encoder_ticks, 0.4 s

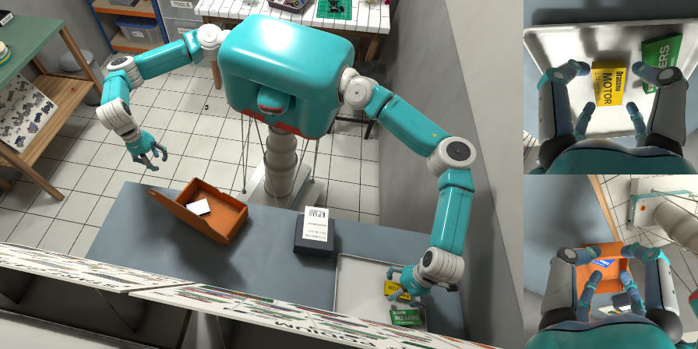R joints 71 54 -46 92 96 -101 -79, 491 -228 955, -8 21 -97, -64 74 21, 39, tips 0 -26 124, 27 0 123, 0 26 124, -27 0 124. L joints 41 83 -47 68 96 -74 -127, 459 616 814, 10 -6 -99, 50 87 0, 73, tips 0 44 123, 43 0 123, 0 -43 123, -43 0 123. Torso joints 378. Base. Camera 821 360 1747, -47 -27 -84, -48 88 -2
2858,2666,1523,3090,3137,904,1147,39,0,-26,124,27,0,123,0,26,124,-27,0,124,2519,2987,1513,2827,3138,1210,608,73,0,44,123,43,0,123,0,-43,123,-43,0,123,378,0,0,2048

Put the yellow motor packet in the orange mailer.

2858,2665,1523,3090,3137,903,1148,39,0,-26,124,27,0,123,0,26,124,-27,0,124,2509,2973,1510,2815,3132,1225,602,76,0,45,123,45,0,123,0,-45,123,-45,0,123,378,0,0,2048
